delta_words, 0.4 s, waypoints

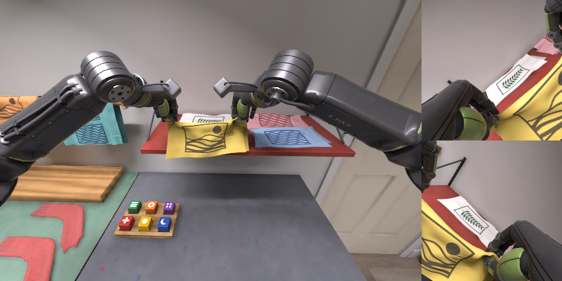R 79 197 447, -6 94 33, -17 -33 93, 0, tips 16 44 122, 21 58 126, 4 57 124, -13 52 121, -27 54 110. L -116 198 455, 9 94 33, -23 35 -91, 0, tips 16 -47 122, 20 -59 126, 4 -53 124, -12 -51 121, -28 -53 110. Base. Head 2 30. Camera 634, 0 50 86, 100 0 0

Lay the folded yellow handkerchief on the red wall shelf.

R right 1 down 33 away 46 tipnear 1t502522489i499482493m500493497r500500500l500500500 L right 2 down 33 away 49 tipnear 1t502477488i500520492m500504498r500500500l500499500 B500500500
